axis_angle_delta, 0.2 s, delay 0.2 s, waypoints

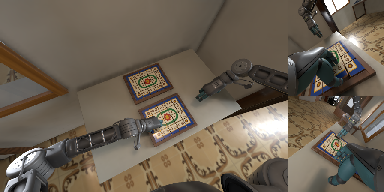R 342 -443 119, 0 1 -100, -10 99 1, 58, tips 15 10 124, 24 83 125, 6 83 126, -10 40 66. L 278 -105 53, -5 -13 -99, -10 99 -13, 46, tips 16 -16 125, 23 -77 125, 6 -77 125, -10 -42 57. Base. Head -19 67. Camera 215 -19 733, 37 -13 -92, -33 -95 0

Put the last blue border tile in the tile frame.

right position: 0.0 0.1 0.0; rotation: 0.96 -0.25 0.15 0.3; gripper: 5.8; thumb: 0.0 0.0 0.0; index: 0.0 0.0 0.0; middle: 0.0 0.0 0.0; ring: 0.0 0.0 -0.1
left position: 0.0 0.1 -0.9; rotation: 0.22 -0.21 0.95 0.4; gripper: 3.3; thumb: 0.0 -0.7 -0.1; index: 0.0 0.4 -0.1; middle: 0.0 0.4 -0.1; ring: 0.0 0.1 0.1
base: 0.0 0.0 0.0
